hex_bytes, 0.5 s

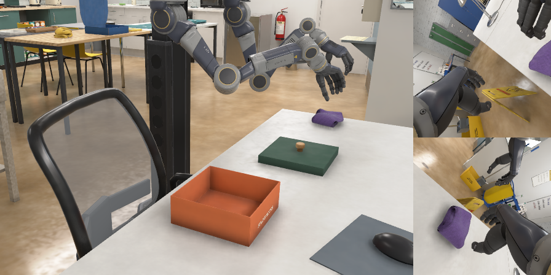R 478 379 1555, 35 93 -9, 56 -13 81, 60, tips 15 9 124, 21 84 125, 4 84 125, -12 85 122, -28 86 109. L 568 331 1763, 29 94 16, -79 14 59, 46, tips 15 -17 124, 21 -77 126, 4 -77 125, -13 -78 122, -28 -80 109. Base. Camera 504, 1 34 94, 100 -2 0

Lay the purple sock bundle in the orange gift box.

88D7D795A8337DB8A45FA800800800800800800800800800800800800800800800800800800800800800866800800800800800800800800800800800800800800800800800800
